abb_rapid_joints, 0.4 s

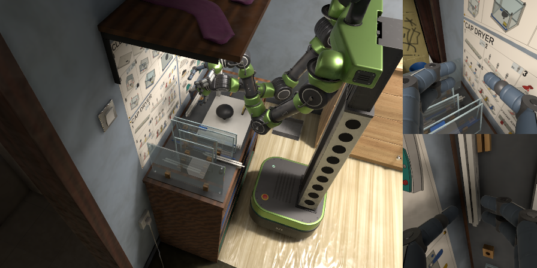R joints -31 23 89 -35 -56 -144, 680 37 893, 41 -1 -91, -91 2 -41, 29, tips 0 -23 146, 12 22 147, -12 22 147. L joints -19 26 132 -35 -86 112, 597 247 1224, 51 81 -28, 84 -54 -3, 36, tips 0 27 145, 12 -26 146, -12 -26 146. Torso joints 567. Base. Camera 185 1222 2105, 23 -60 -76, -93 -36 0
T_ROB_R: MoveAbsJ [-30.6,22.8,88.7,-34.9,-56.3,-144.0], vmax, fine, tool0;
T_ROB_R: g_MoveTo 28.7;
T_ROB_R: Set_thumb [0.0,-23.4,145.7];
T_ROB_R: Set_index [11.5,22.4,146.6];
T_ROB_R: Set_middle [-11.5,22.4,146.7];
T_ROB_L: MoveAbsJ [-19.1,25.7,132.2,-34.7,-85.5,112.1], vmax, fine, tool0;
T_ROB_L: g_MoveTo 35.9;
T_ROB_L: Set_thumb [0.0,27.0,145.4];
T_ROB_L: Set_index [11.5,-26.0,146.2];
T_ROB_L: Set_middle [-11.5,-26.0,146.2];
Set_torso [567.3];
Set_base [0.0,0.0,0.0];

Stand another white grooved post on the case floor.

T_ROB_R: MoveAbsJ [-29.4,23.5,80.4,-37.2,-49.4,-139.5], vmax, fine, tool0;
T_ROB_R: g_MoveTo 28.8;
T_ROB_R: Set_thumb [0.0,-23.2,145.9];
T_ROB_R: Set_index [11.5,22.5,146.7];
T_ROB_R: Set_middle [-11.5,23.0,146.8];
T_ROB_L: g_MoveTo 36.0;
T_ROB_L: Set_index [11.5,-26.1,146.1];
T_ROB_L: Set_middle [-11.5,-26.1,146.2];
Set_base [0.1,-0.1,0.0];
